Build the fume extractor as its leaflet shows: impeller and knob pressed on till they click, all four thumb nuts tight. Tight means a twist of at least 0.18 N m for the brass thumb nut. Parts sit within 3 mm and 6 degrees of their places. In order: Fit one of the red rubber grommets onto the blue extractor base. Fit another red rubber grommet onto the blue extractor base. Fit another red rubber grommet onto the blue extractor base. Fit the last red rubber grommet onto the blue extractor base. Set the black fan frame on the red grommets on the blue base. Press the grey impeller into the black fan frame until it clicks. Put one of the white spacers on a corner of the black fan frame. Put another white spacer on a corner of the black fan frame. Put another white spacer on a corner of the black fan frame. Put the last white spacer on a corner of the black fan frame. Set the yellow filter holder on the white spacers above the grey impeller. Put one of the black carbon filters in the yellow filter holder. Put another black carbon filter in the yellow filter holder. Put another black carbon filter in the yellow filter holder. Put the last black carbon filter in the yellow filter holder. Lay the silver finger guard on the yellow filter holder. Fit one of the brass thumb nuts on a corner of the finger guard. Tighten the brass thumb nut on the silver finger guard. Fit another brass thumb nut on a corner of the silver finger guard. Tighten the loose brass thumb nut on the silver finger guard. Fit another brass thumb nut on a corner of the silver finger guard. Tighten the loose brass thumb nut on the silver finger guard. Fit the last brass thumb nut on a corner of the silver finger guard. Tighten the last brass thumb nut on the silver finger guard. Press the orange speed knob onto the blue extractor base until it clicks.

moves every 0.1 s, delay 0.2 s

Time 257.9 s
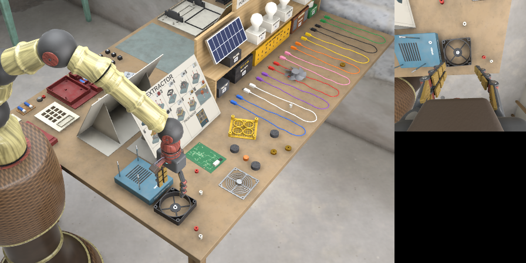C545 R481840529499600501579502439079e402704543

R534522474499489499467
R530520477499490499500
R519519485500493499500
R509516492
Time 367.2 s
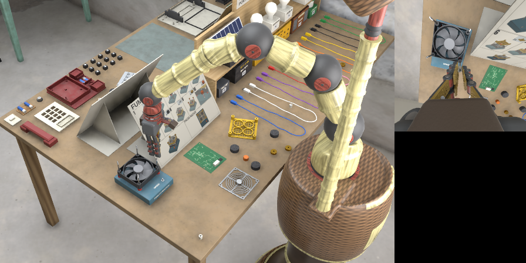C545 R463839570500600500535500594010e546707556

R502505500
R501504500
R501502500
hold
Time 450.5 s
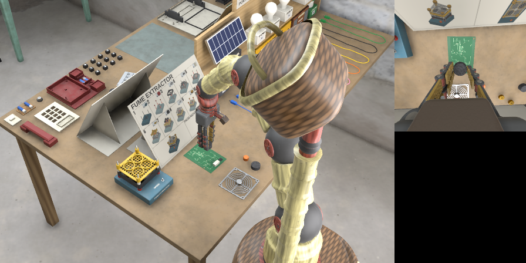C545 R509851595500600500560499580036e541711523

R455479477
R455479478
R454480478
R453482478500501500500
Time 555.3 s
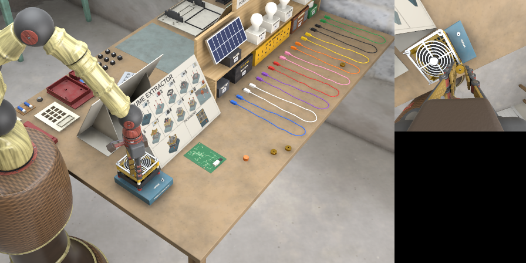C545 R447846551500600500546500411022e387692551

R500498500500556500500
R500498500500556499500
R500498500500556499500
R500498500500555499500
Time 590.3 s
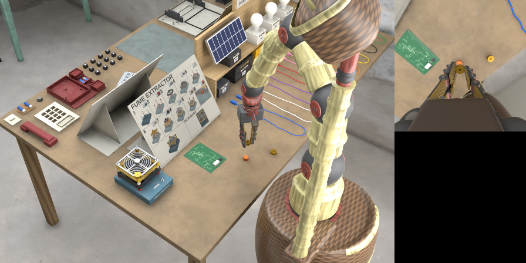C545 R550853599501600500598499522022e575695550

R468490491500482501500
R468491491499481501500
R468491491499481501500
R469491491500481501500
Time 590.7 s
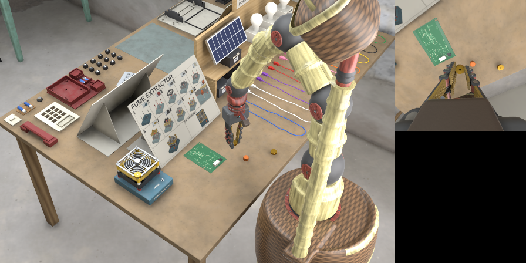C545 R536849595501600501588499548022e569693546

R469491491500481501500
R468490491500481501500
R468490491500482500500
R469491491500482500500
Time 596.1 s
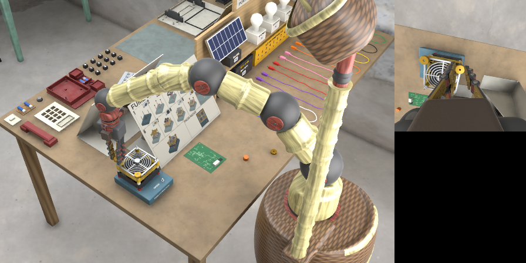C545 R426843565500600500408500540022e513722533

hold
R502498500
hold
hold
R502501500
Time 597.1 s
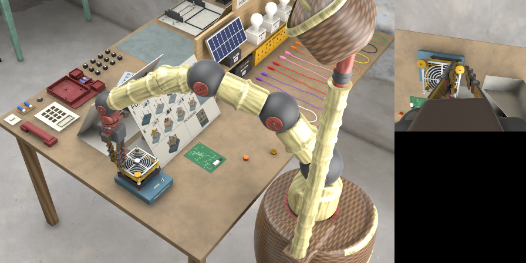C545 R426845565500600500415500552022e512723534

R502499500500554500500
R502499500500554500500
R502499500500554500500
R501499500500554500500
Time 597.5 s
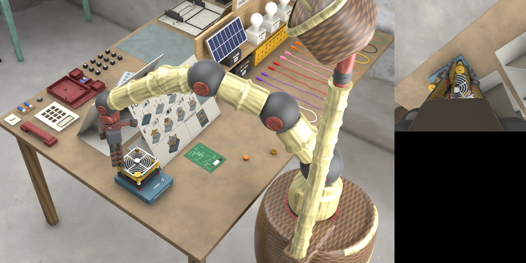C545 R426845565500600500478500597022e512723534

R501499500500554500500
R501499500500554500500
R501499500500554500500
R501499500500553500500
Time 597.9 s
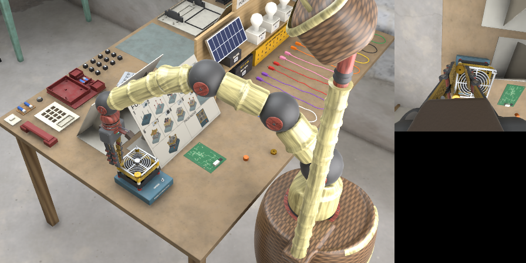C545 R426845565500600500555500583022e512723534

R501499501500553500500
R501499501501554500500
R501499501501554500500
R501499501500554500500
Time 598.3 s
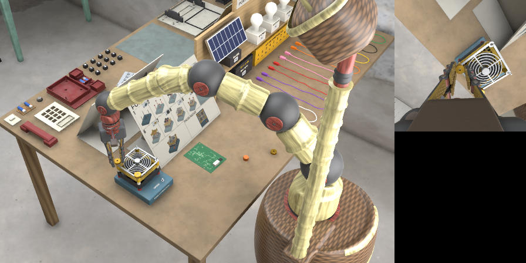C545 R426845565500600499598500518022e512723534

R501499501500554501500
R501499501501554501500
R501499501501554500500
R501499501500554500500
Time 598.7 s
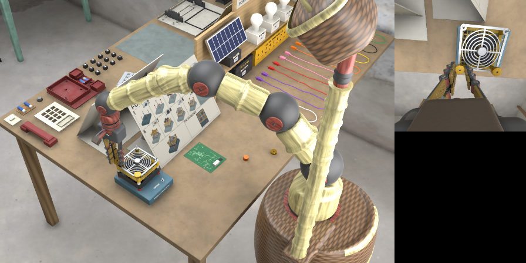C545 R426845565500600500586500449022e512723534

R501499501500554500500
R502499501501550500500
R502499501501531500500
R502499501501511500500
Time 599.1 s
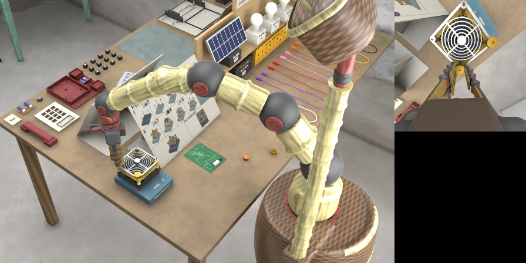C545 R426845565500600500522499403022e512723534

hold
hold
R502499501500500500510
hold
R502499501501499500500
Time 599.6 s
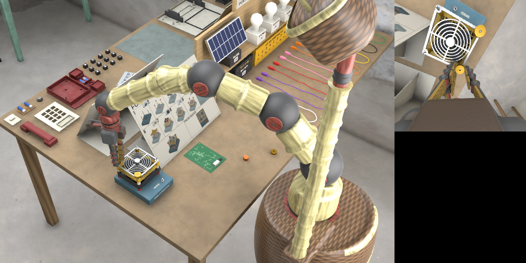C545 R426845565500600500484500401022e512723533

hold
hold
hold
R501497500500496500500
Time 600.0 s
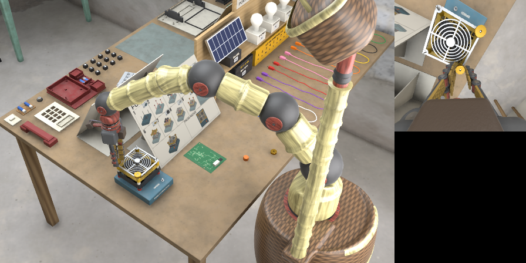C545 R426846565500600500484500401029e512723533

R501497500500478500500
R502498500500459500500
R502498500500450500500
R502498500500448500500
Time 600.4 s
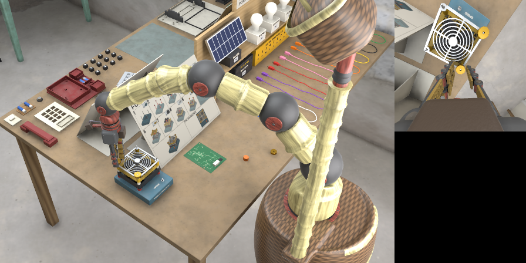C545 R426846565500600500491500400033e512723533

R501498500499448500500
R501498500499448500500
R502498500500448500500
R502498500500448501500
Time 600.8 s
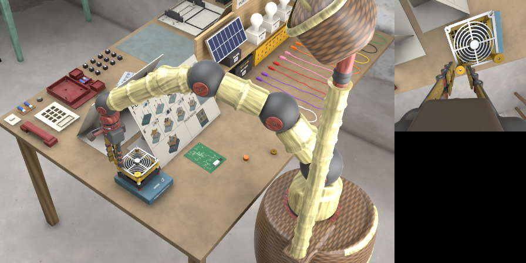C545 R426846565500600500568500427033e512723533

R502498500500448500500
R502497501500449500500
R501498500500449500500
R501498500500448500500
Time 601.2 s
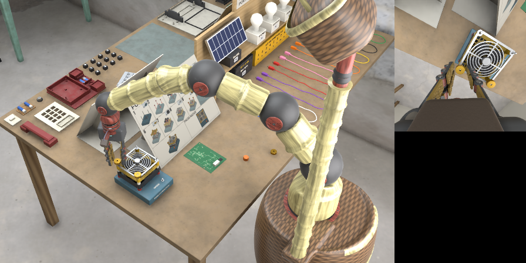C545 R426846565500600500600500497033e512723533

R502498500500448500500
R502498500500448500500
R502498500500448500500
R501498500500448500500
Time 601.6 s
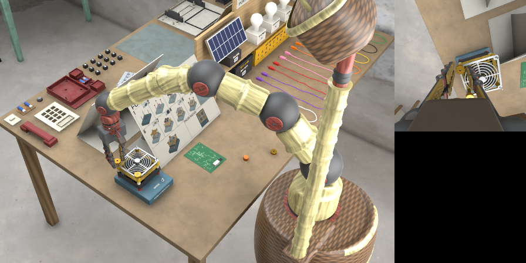C545 R426845565500600500574500568033e512723533

R501498500500448500500
R501498500500448500500
R502498500500448500500
R502498500500448500500
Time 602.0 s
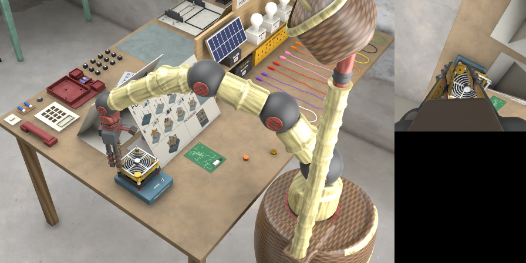C545 R426845565500600500504500600033e512723533

R502498500500449500500
R501497500500449500500
R501498500500448500500
R502498500500448500500
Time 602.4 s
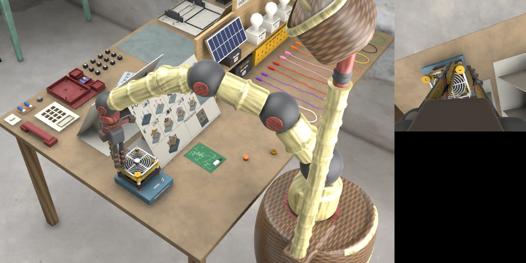C545 R426845565500600500433500574033e512723533

R502498500500448500500
R502498500500448500500
R502498500500448500500
R502498500500448500487
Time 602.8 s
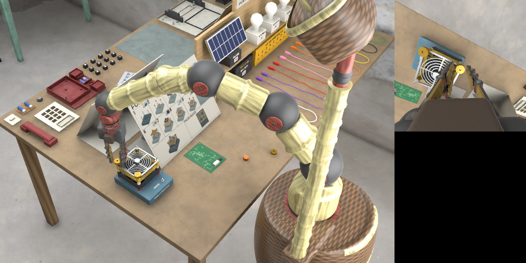C545 R426845565500600500400500505033e512723533

R501498500500448500500
R501498500500452500500
R502498500500470500500
R502498500
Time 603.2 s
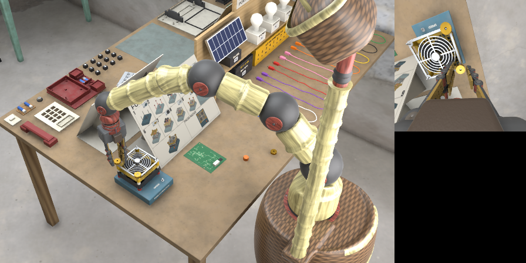C545 R426845565500600500426501433033e512723533

hold
R502498501499500501490
R502498501500500501490
R502498501500500500490
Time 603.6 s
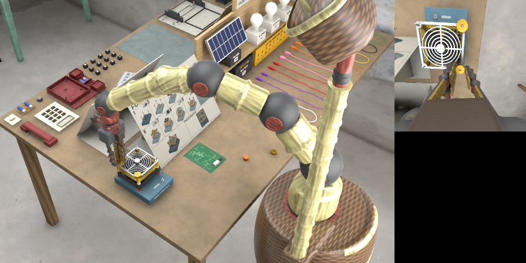C545 R426845565500600500446501416023e512723533

hold
R502498501500504500500
R502498501500524500500
R502498501500544500500
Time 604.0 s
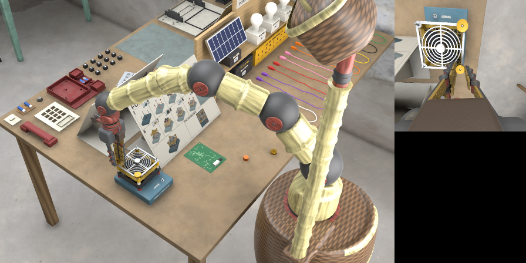C545 R426845565500600500446500416022e512723533

R502498501500554500500
R502498500500556500500
R502498500500557500500
R502498500500557500500
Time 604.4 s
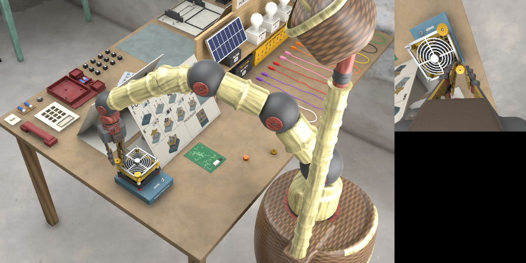C545 R426845565500600500411500455022e512723534

R502498500500556500500
R502498500500555500500
R502498500500555500500
R502497500500556500500
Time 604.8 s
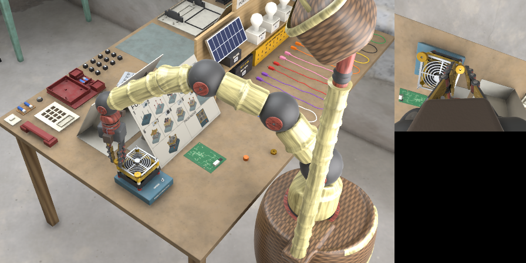C545 R426845565500600500407500538022e512723534

R502497500500556500500
R501497501500556500500
R501497501500556500500
R501497501500555500500
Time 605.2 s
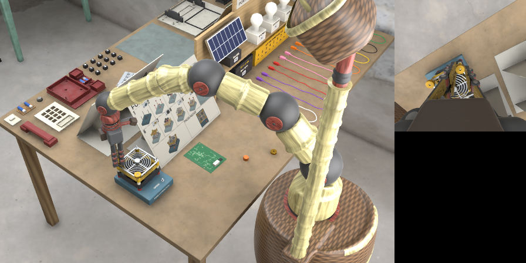C545 R426845565500600500466500594022e512723533

R501497501500555500500
R501497501500556500500
R501497501500556500500
R501497501500556500500
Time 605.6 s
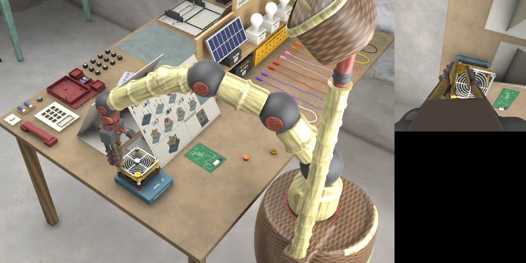C545 R426845565500600500547500588022e512723533

R501497501501556500500
R501497501501555500500
R501497501501555500500
R502497501501556500500
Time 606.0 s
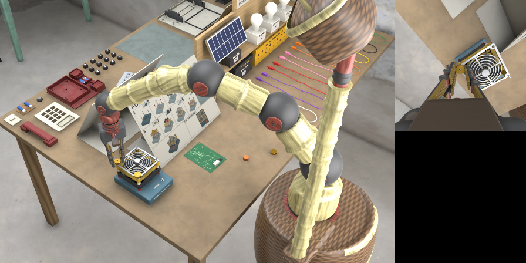C545 R426845565500600499594500534022e512723534

R502497501501556500500
R502497501500556500500
R502497501500556500500
R502497501501555500510
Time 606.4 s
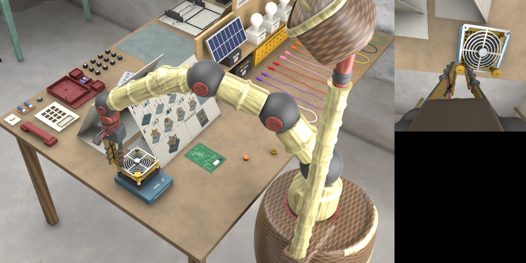C545 R426845565500600500583500444022e512723533

R502497501501555500506
R502497501500552500509
R502497501500533500500
R502497501501512500500
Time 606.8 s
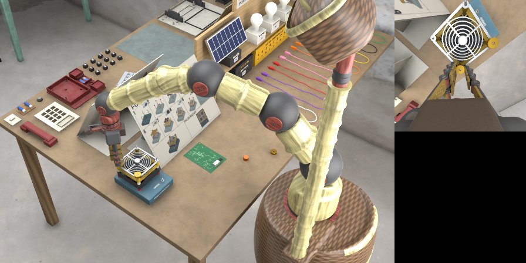C545 R426845565500600500525500403022e512723533

hold
hold
hold
hold
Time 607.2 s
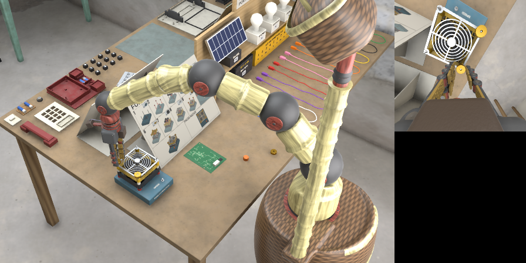C545 R426845565500600500484500401029e512723533

hold
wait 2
R502498500500478500500
R502498500500456500500
R502498500499449500500
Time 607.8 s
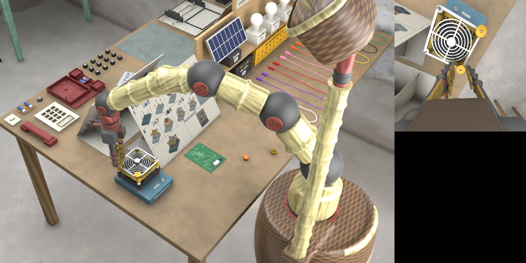C545 R426845565500600500485500401032e512723533

R501498500499449500500
R501498500500448500500
R502498500500448500500
R502498500500448500500
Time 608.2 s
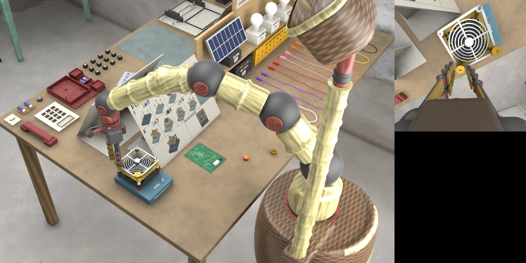C545 R426845565500600500553500415032e512723534

R502498500500448500500
R502498500500448500500
R502498500500448500500
R501498500500448500500
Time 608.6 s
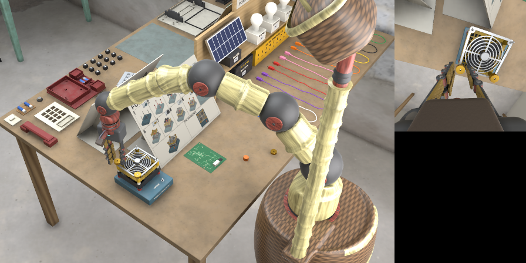C545 R426845565500600500597500477032e512723533

R501498500499448500500
R501498500499448500500
R502498501500448500500
R502498500500449500500
